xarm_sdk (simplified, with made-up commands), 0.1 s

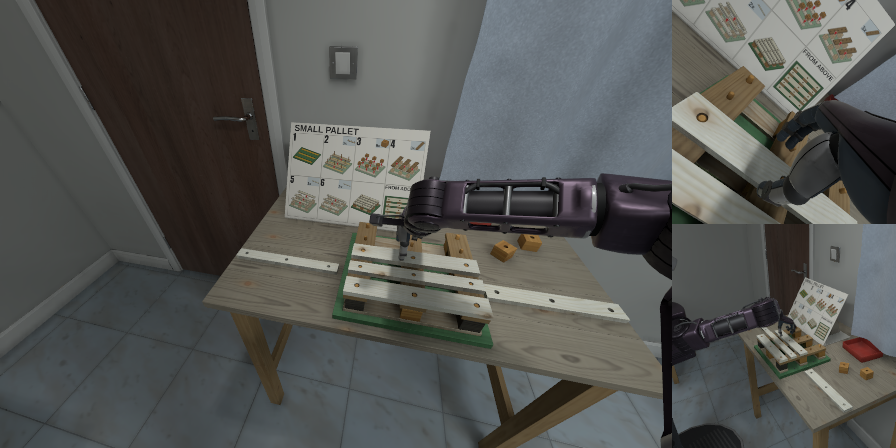R 554 -148 97, 0 1 -100, 98 -20 0, 46, tips 13 10 105, 20 69 105, 5 68 105, -8 34 56, -18 33 50. Base. Camera 137 -2 485, 79 0 -62, 0 -100 0
arm.set_servo_cartesian([553.7, -148.2, 96.7, -179.9, -0.4, 78.5])
arm.set_gripper_position(486)
arm.move_thumb(12.8, 9.9, 104.5)
arm.move_index(19.6, 68.8, 105.2)
arm.move_middle(5.2, 68.5, 105.3)
arm.move_ring(-8.1, 33.9, 55.6)
arm.move_little(-17.8, 32.9, 50.0)
base.move(0.0, 0.0, 0.0)

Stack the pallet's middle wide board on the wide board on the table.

arm.set_servo_cartesian([548.1, -174.9, 88.0, -179.7, -0.1, 78.5])
arm.set_gripper_position(488)
arm.move_thumb(12.9, 9.1, 104.4)
arm.move_middle(5.1, 69.0, 105.2)
arm.move_ring(-8.1, 33.9, 55.7)
arm.move_little(-17.3, 33.0, 49.4)
base.move(0.1, 0.1, 0.0)
